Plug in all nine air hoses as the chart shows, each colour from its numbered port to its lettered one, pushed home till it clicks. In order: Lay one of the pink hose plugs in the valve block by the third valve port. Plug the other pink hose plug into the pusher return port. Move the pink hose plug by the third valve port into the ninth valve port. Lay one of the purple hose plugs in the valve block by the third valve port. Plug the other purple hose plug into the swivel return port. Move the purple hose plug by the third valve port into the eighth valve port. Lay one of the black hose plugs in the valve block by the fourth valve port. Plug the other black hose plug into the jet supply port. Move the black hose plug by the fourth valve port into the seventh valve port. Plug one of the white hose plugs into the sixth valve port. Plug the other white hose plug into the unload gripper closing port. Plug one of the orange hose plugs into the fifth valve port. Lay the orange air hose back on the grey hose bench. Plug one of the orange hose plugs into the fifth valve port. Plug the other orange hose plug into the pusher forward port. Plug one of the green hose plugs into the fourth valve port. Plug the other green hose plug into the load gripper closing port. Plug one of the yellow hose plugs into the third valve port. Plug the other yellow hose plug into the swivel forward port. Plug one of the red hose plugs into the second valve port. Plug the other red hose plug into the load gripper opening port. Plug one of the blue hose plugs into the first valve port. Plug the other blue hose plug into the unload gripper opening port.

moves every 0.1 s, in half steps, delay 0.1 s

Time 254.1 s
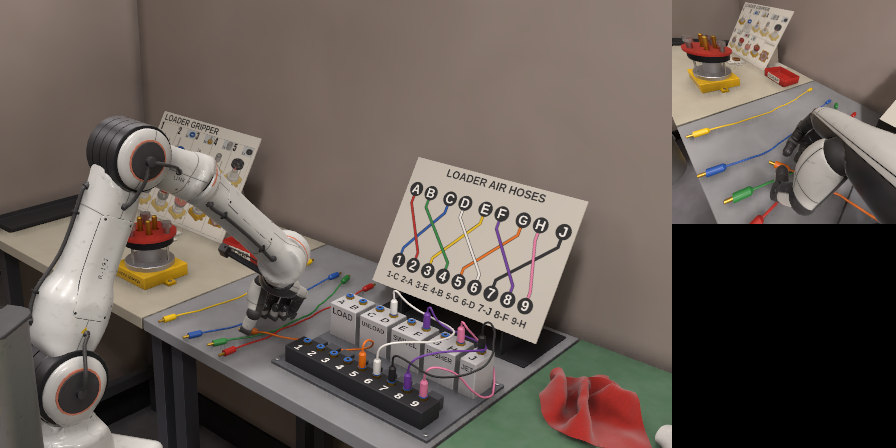C522 R459720651463592509525500597008t524546655i525588656m509561605r486557593l470555584e424596555

hold
R498502498500500498500
R498506498
R498508500500502498500
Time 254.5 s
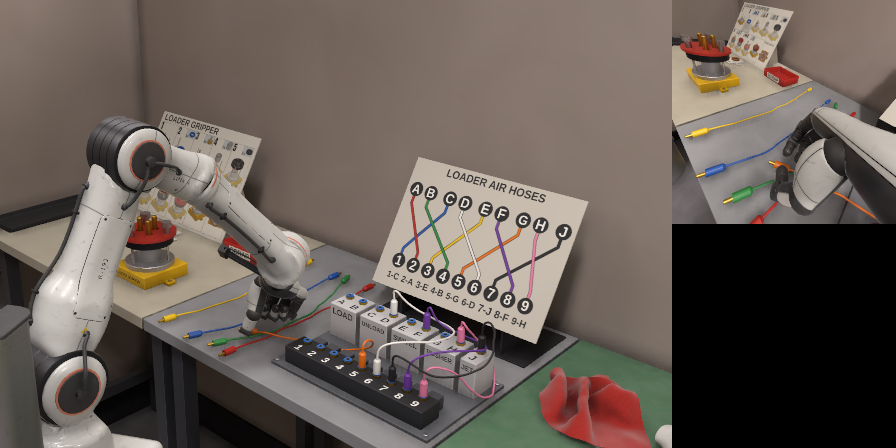C522 R458721651464593510525500597008t524546655i525588656m509561605r486557593l470555584e424596555

R498510500
R498510498500502498500
R500508500
R500504506
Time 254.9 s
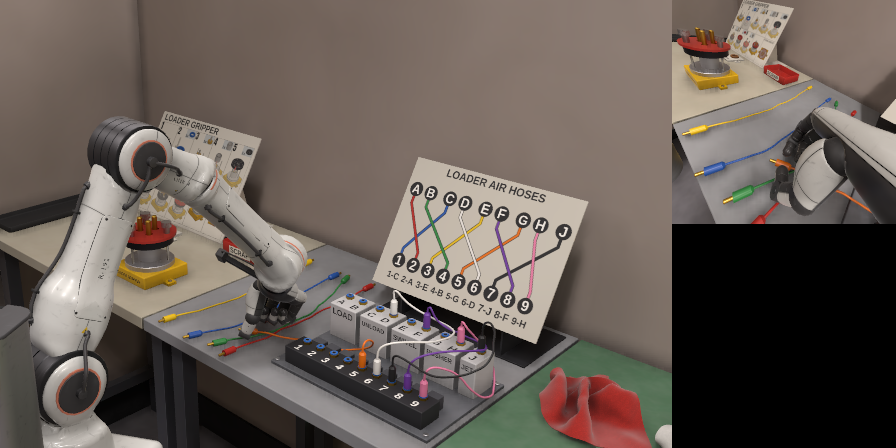C522 R458723651465593510526500596008t524546655i525588656m509561605r486557593l470555584e424597556

R502502508
R502500508
R502500508
R502502510
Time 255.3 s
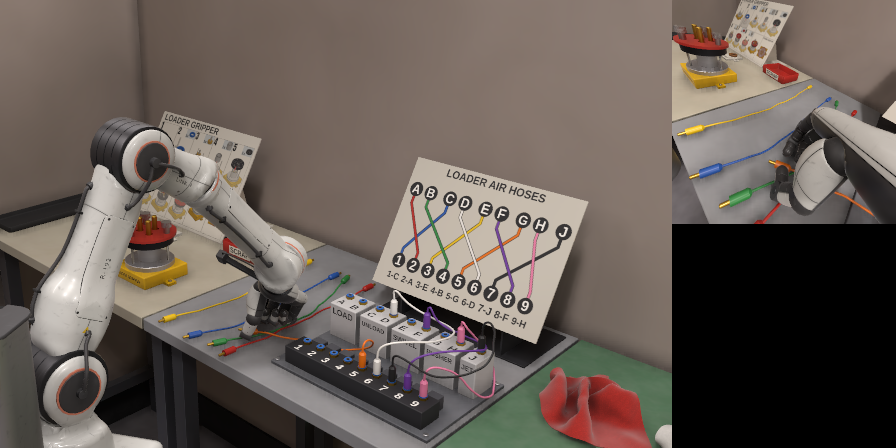C522 R459724653465593510526500596008t524546655i525588656m509561605r486557593l470555584e425598558

R504502510
R504500508
R504502508
R502504502
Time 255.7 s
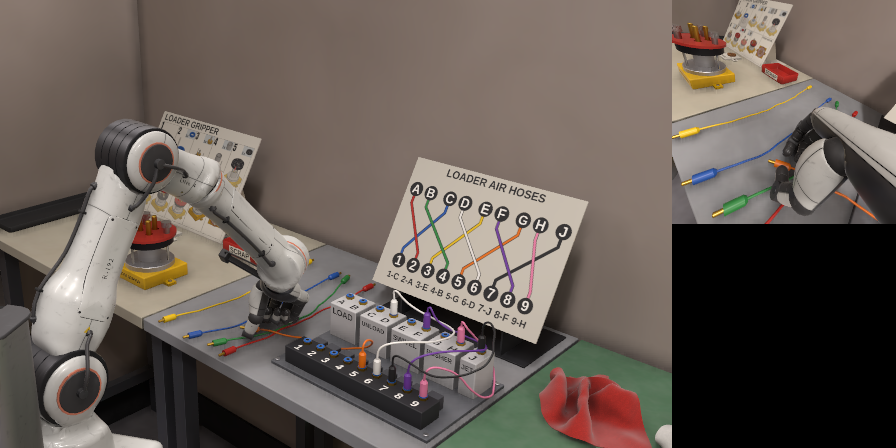C522 R460724655465593510526500596008t524546655i525588656m509561605r486557593l470555584e426599559

R502504496
R502506494
R500508496
R500498498
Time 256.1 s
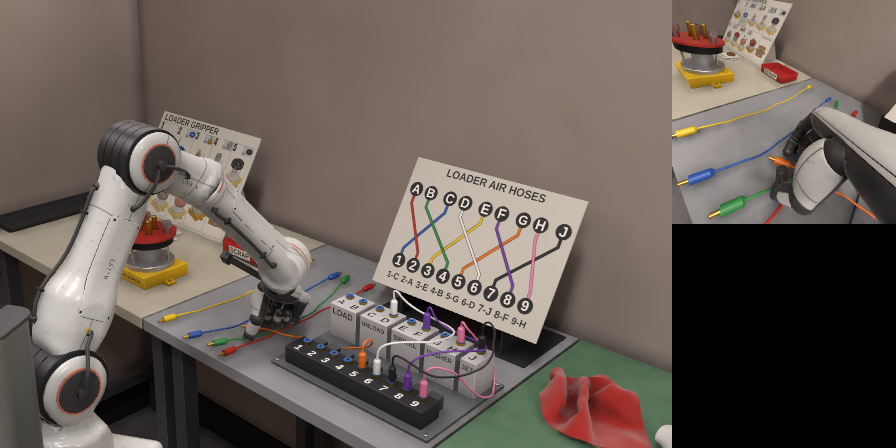C522 R460725655465593510527500596007t525546654i525588656m509561605r486557593l470555584e426599560

Rt499499501
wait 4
Rt500501500i500499500
Rt499504500i500495500
R498498498
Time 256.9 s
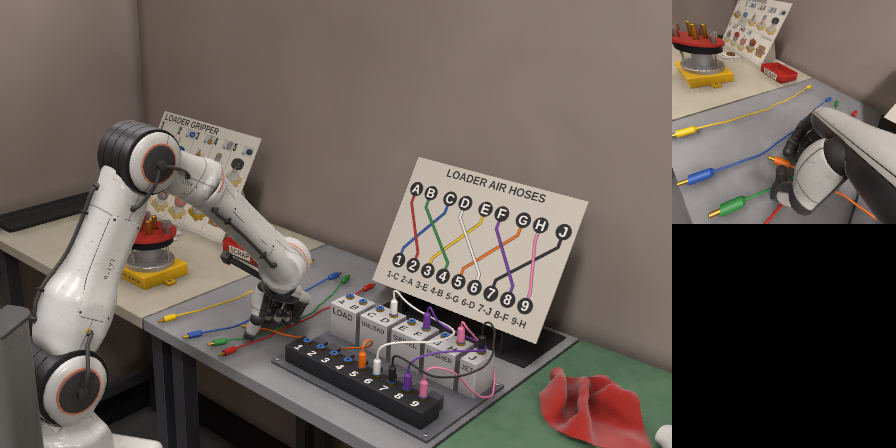C522 R461725655465593510526500596007t525547654i525588656m509561605r486557593l470555584e426599559

Rt500504500i501495500
Rt500503500i500495500
R500498498i500495500
Rt500501499i500497499
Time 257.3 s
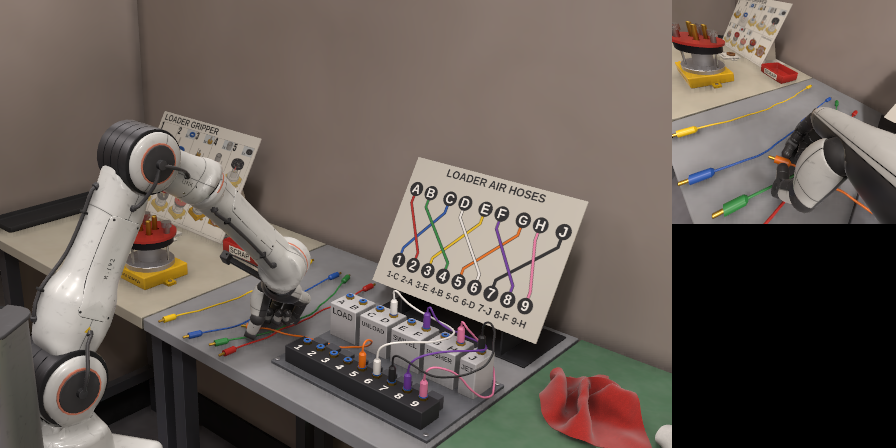C522 R460725655465593510526500596000t524551655i525582657m509561605r486557593l470555584e426599559

Rt502512494i503487493m500501497r500500497l500501498
Rt503522489i505479487m500499495r500500496l501500496
Rt504525486i505476485m500500495r500500496l501501496
Rm500500495r500500496l501501496
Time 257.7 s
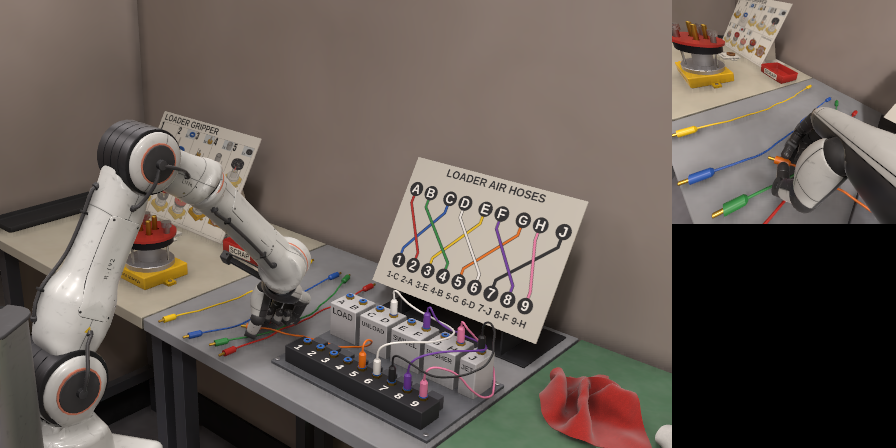C522 R461725655465593510526500596000t524552654i526579656m509561602r486557590l470556581e426599559

Rt504525487m500500495r500500496l501501496
Rm500500496r500501496l500501497
Rm500500496r500501496l500501497
R500496498t504524486m500500496r500501496l500501497
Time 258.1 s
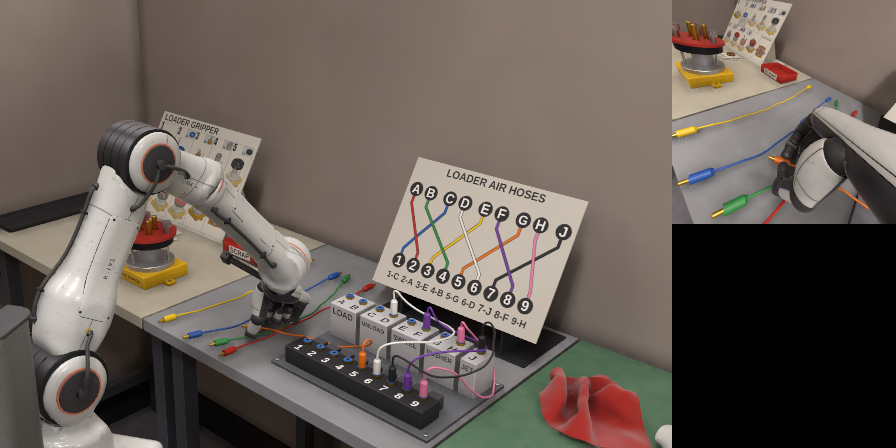C522 R461725655465593510526500596000t524553654i526579656m509561596r486558585l470557577e426599559

R504474498i505477485m500500496r499501496l500501497
R512446496498500498500m500501497l500501497
R524418496496502494500m500501497r499502498
R534404498494502488500
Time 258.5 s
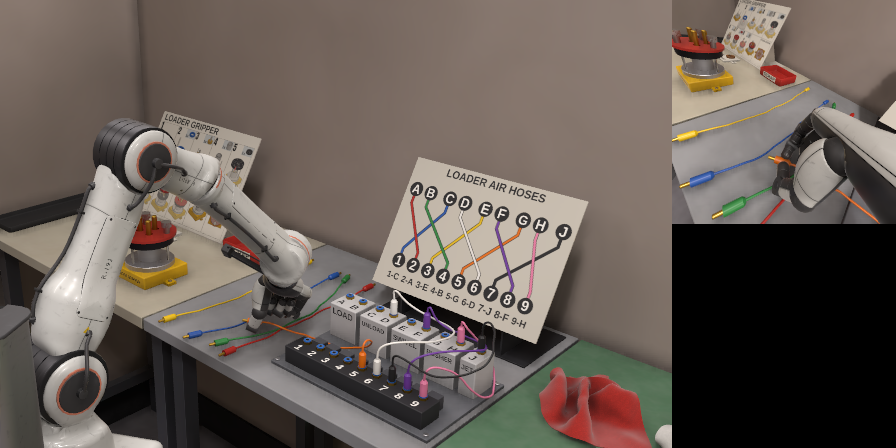C522 R462717655466594509527500596000t524553654i526579656m509562591r486559581l469559573e423596555

R544396503492504484500m500502498r500502499
R552394507490504480500
R560394509486504476500
R562398509486506474500
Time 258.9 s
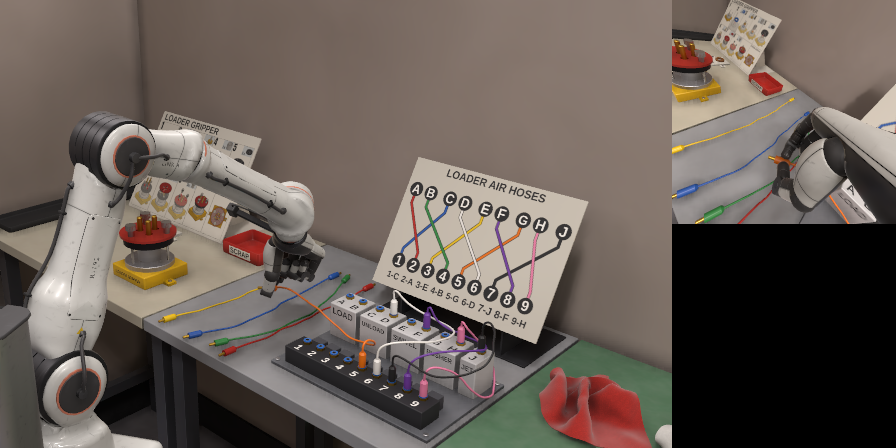C522 R473696655478598504530503595000t524553654i526579656m509564588r486560580l469559572e417593550

R564404509486506472500
R566406507484506472500
R570412499484508470500
R576416489484508466500
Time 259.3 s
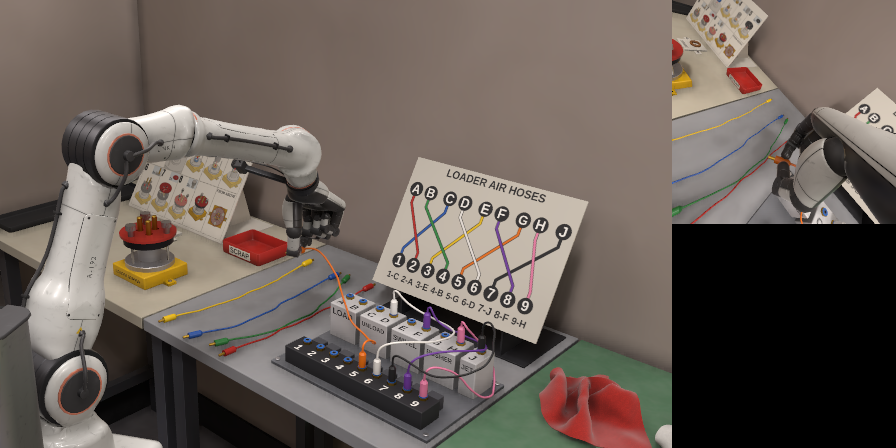C522 R489676656498600494536507593000t524553654i526579656m509564588r486561580l469559572e417593551

R578424477482508466500
R582432465480508464500
R583442451480508464500
R583452441482508464500
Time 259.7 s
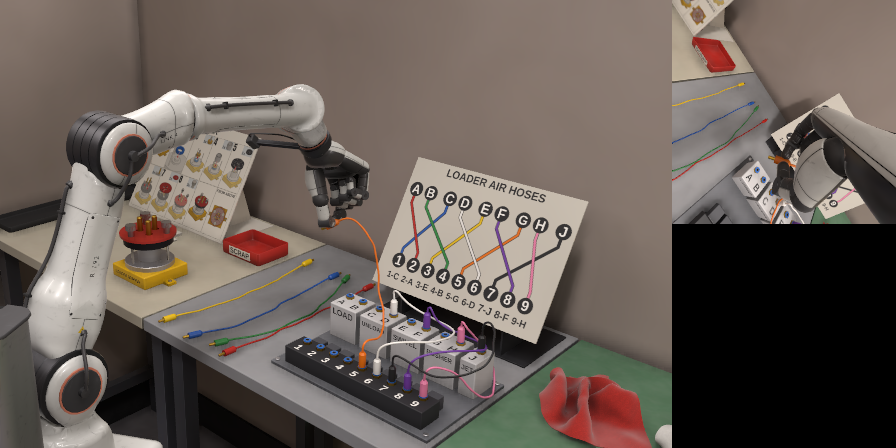C522 R508660650521596480544509589000t524553654i526580656m509564588r486561580l469559572e418594552

R583462431480508462500
R583468425480508462500
R579478421480508462500
R581486415480508462500
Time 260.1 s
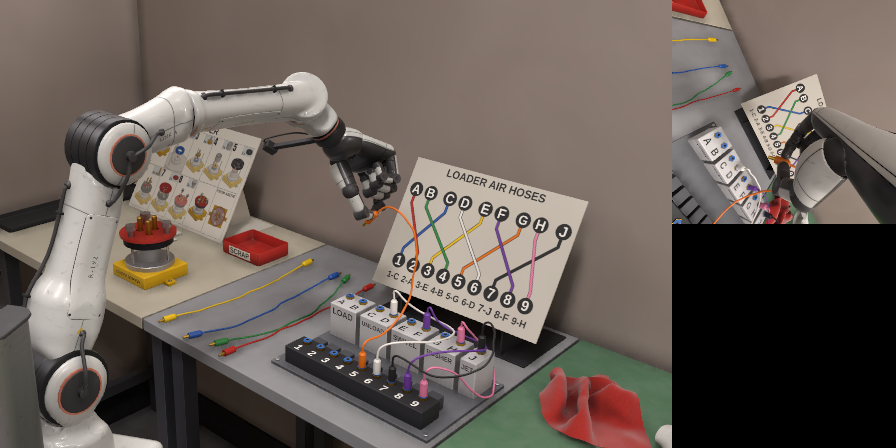C522 R527651634543584465552508585000t525553654i526580656m509564588r486561580l469559572e417593549

R581496415482508464500
R581506417482508466500
R579526423482508468500
R571546437484506470500
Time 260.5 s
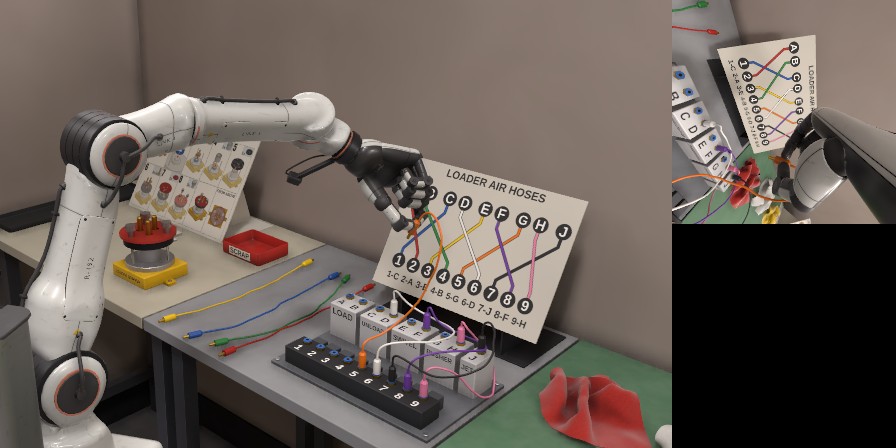C522 R546651615558565452560505580000t525553654i526580656m509564588r486561580l469559572e418592547

R554568461486504474500
R534586484486504478500
R516596502488504480500
R508604510488504480500
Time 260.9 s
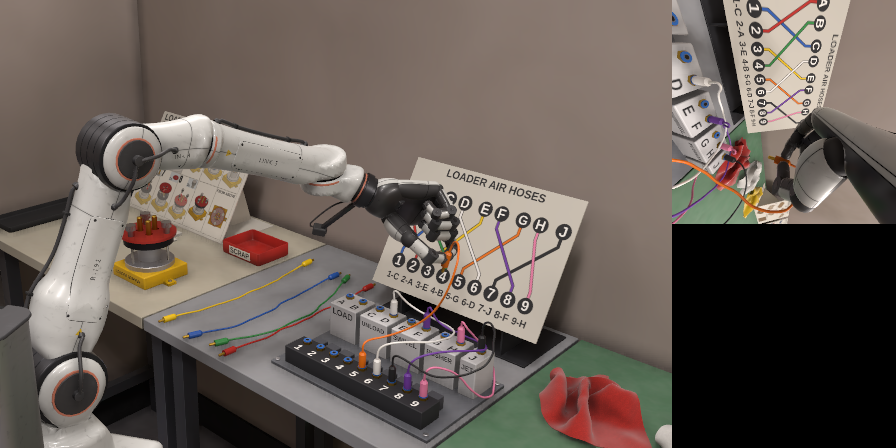C522 R557665607566550444564503577000t525553654i526580656m509564588r486561580l469559572e424596552

R506598510490502482500
R504590508492502486500
R500574504
R498556502
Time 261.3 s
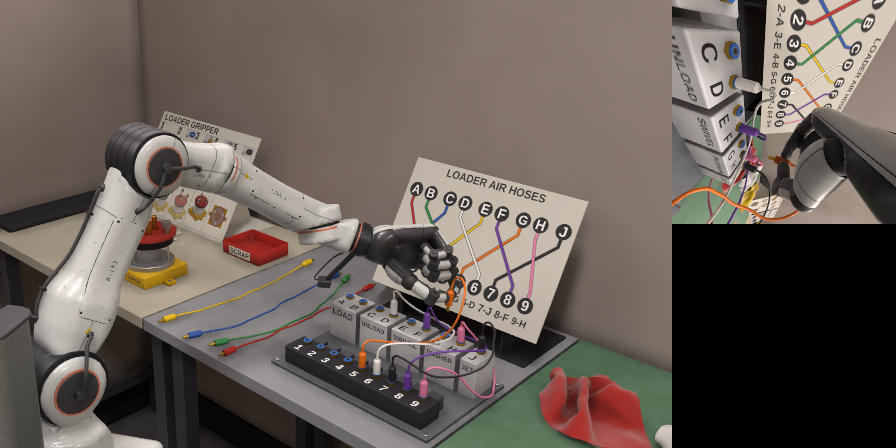C522 R559685609569540439566500575000t525553654i526580656m509564588r486561580l469559572e431602561

R498532498
hold
hold
hold
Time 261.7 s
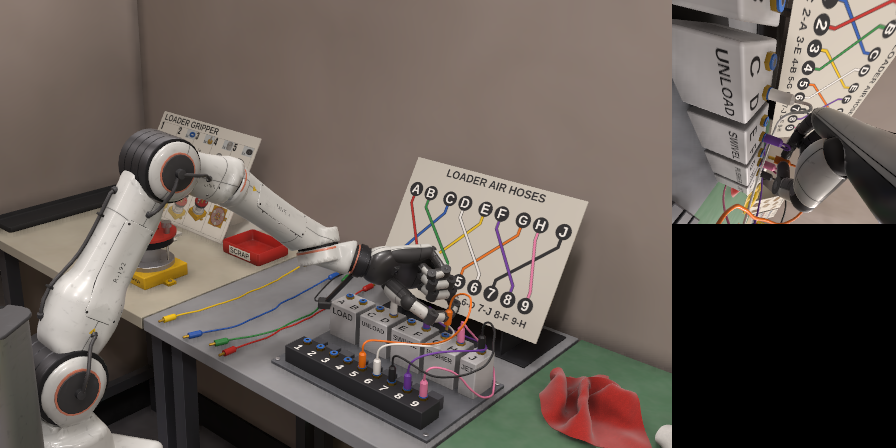C522 R559691610569539439566500575000t525553654i526580656m509564588r486561580l469559572e433603563

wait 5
R498498498
R496502500
R496506502
R496510504
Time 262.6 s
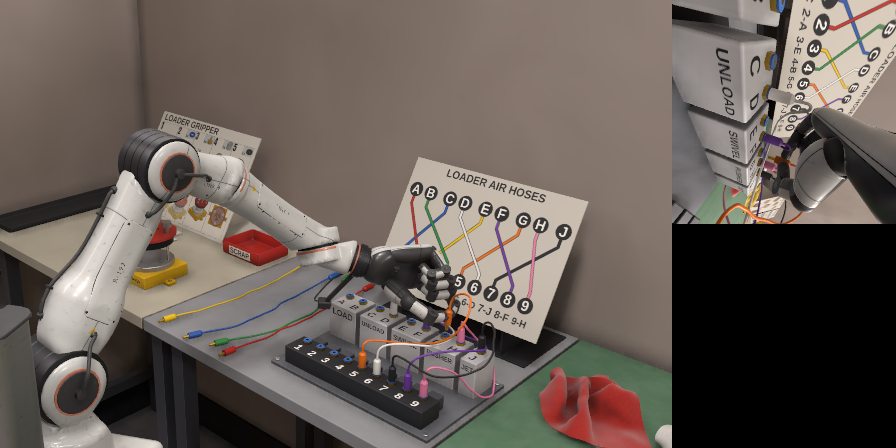C522 R559691610569539440566500575000t525553654i526580656m509564588r486561580l469559572e433603563

R498510500
R498508498
R498508498
R498506498
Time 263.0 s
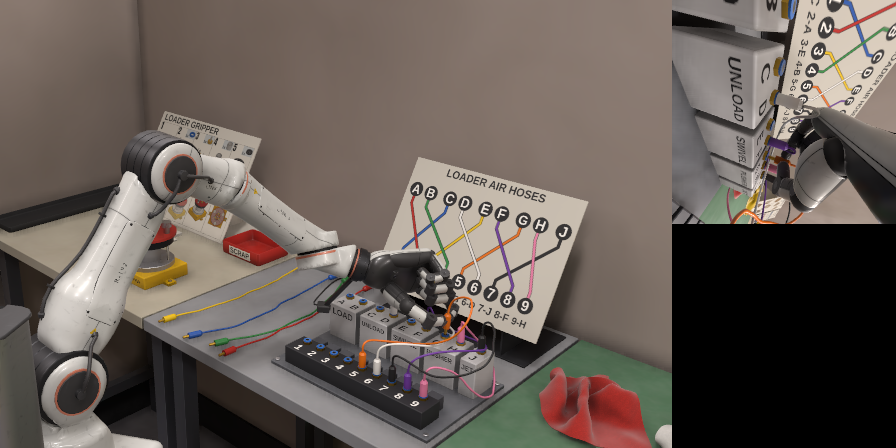C522 R559694610569539439566500575000t525553654i526580656m509564588r486561580l469559572e434604564

hold
R498502498
hold
hold
R496502498502500498500
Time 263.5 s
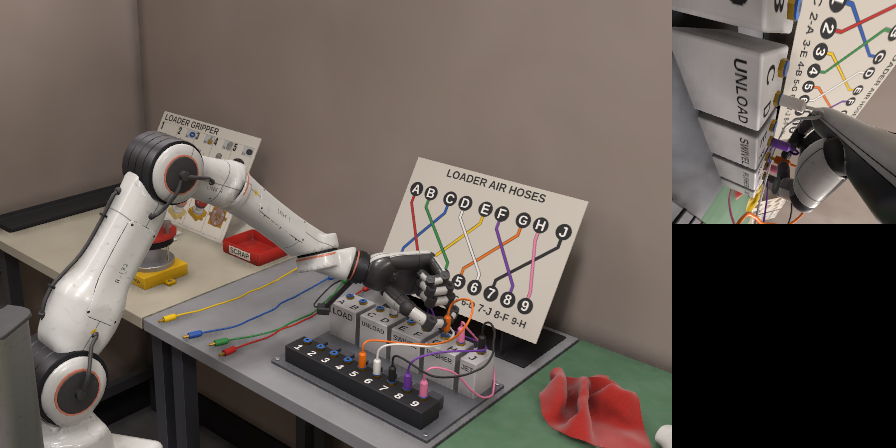C522 R559694610569539440566500575000t524553654i526580656m509564588r486561580l469559572e434604564

R494506496508500492500
R492510494512498490500
R492514496
R494516496
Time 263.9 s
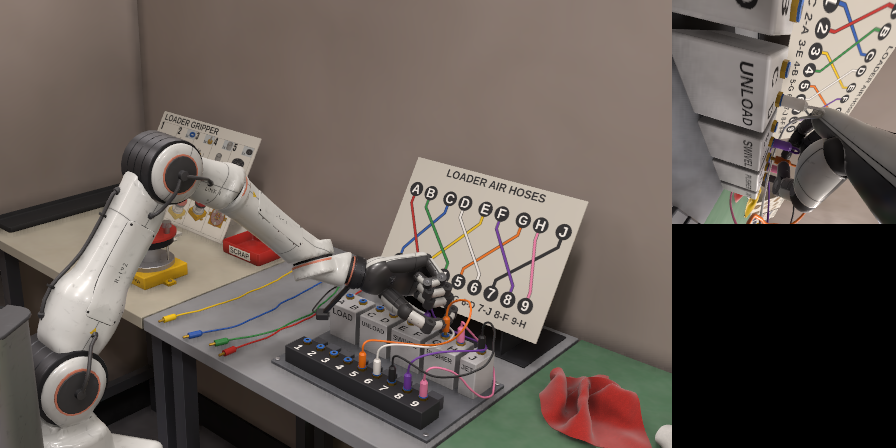C522 R558695610572539443565492576000t524553654i526580656m509564588r486561580l469559572e434604564

R496518496
R496520496
R494524496
R494528494
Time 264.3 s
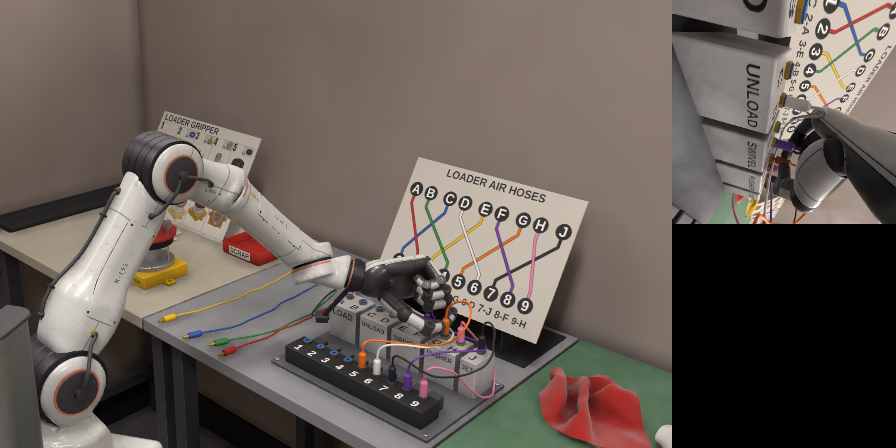C522 R558696610572539443565491576000t523553654i526580656m509564588r486561580l469559572e434605564

R494530494
R494532494496502500500
R494532494
R494530494
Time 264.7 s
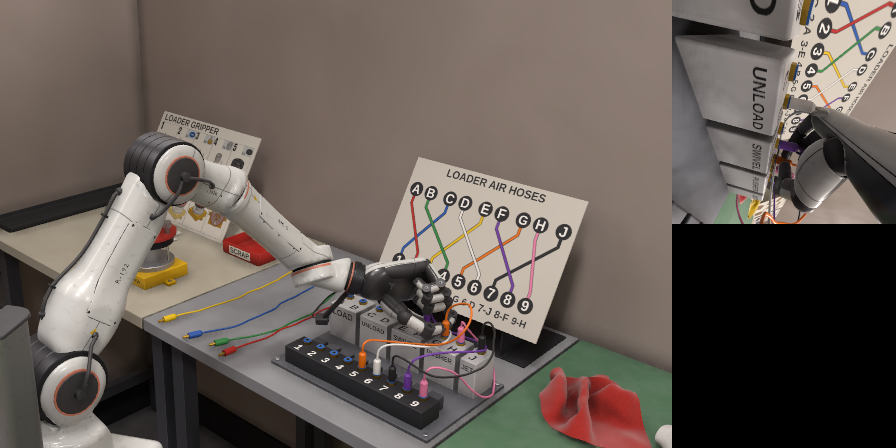C522 R558698610572540443565490575000t522554653i526581656m509564588r486561580l469559572e435605565

hold
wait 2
R496516496t506521489i505477486m500499502l500500501
R498504498t504510495i502489493m500498507r500500504l501498503
R498502498t503497500i500502499m500497511r500497511l501498506
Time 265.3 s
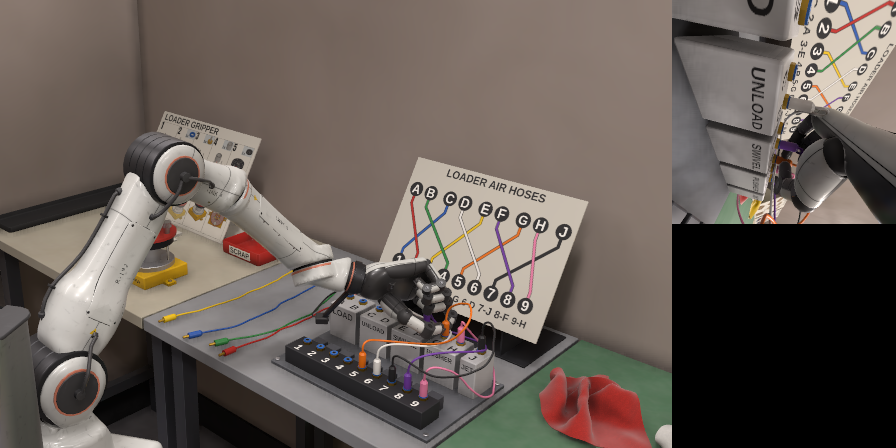C522 R558698610571541443565491575000t522554653i526580656m509563591r486560581l469558573e434605564

R494498500t502492501i499507500m500499508r500498508l501497510
R482482508496500498500t501491502i499508501m500500506
R466462518496498500500i499506501m500500506r500500503l500499505
R448446527498494508500t500498500i500501500m500501507
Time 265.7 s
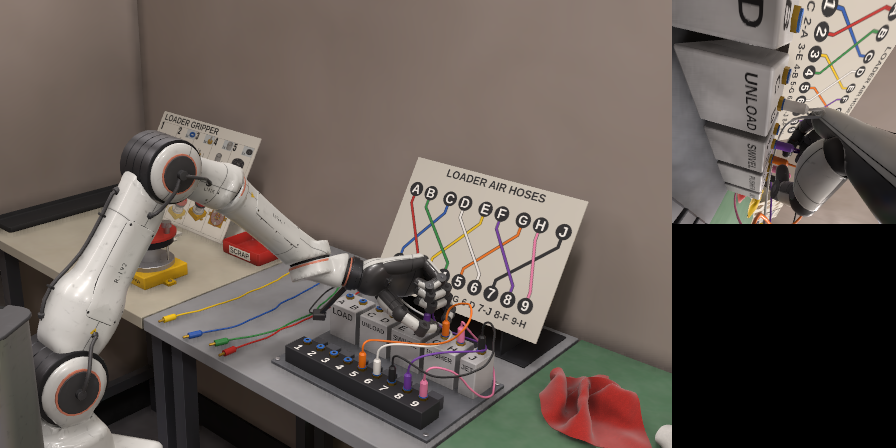C522 R555694612571540443565493576009t524545655i525589657m509561601r486558590l469555583e431603563

R432440527498490516500m500501505r500500503
R420446521498488524500t500501500r500499502l501500501
R416462517498488528500r500499502
R416474517500486530500
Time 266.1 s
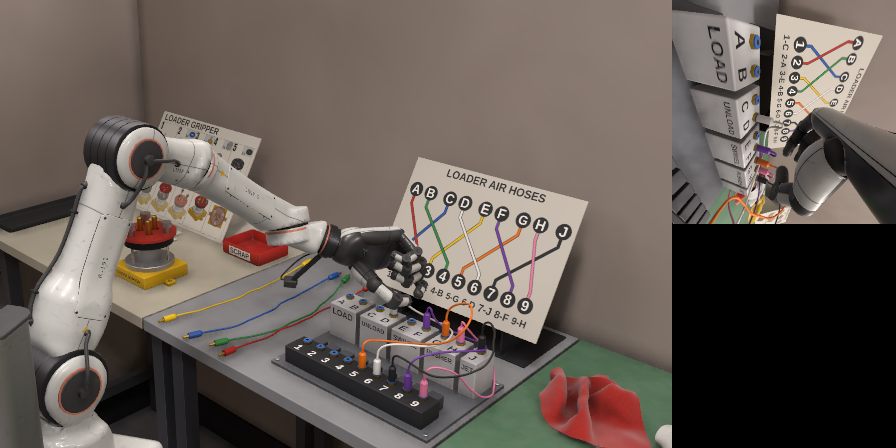C522 R539684617569550448558503581009t524545655i525588657m509562606r486557593l470555585e419595554

R420482517500486532500
R426486515500486532500
R432488513500486530500
R436490513500486530500
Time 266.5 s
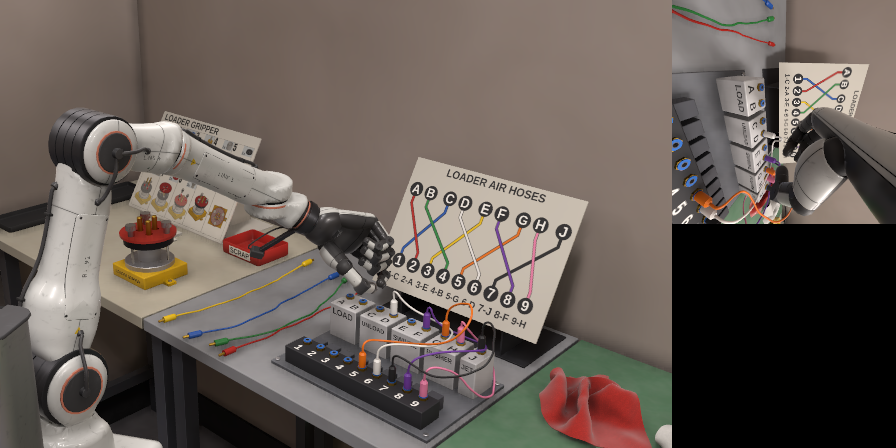C522 R522682621563564456546515587008t524546655i525588657m509562606r486557594l470555585e411591546

R436492513500488532500
R438494513500488532500
R438494513500486532500
R436494513500484534500
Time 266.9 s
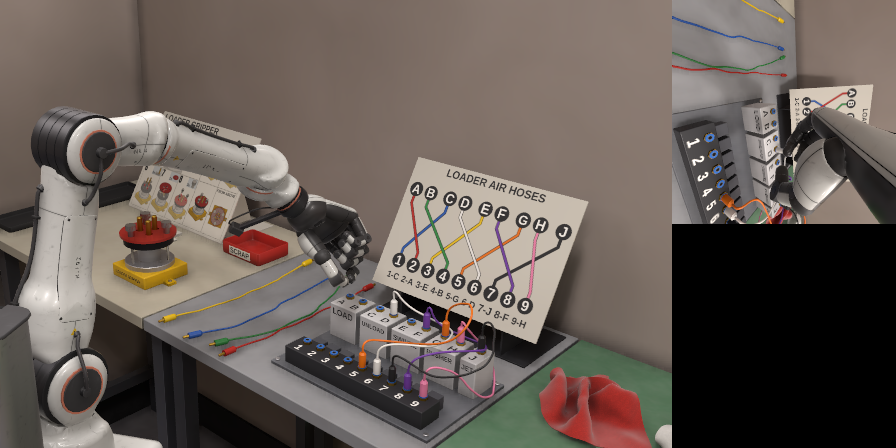C522 R508681625552576461532525591008t524546655i525588657m509562606r486557594l470555585e408590541

R434494513500484536500
R430496513500484538500
R428498515501484540500
R424500517501482542500
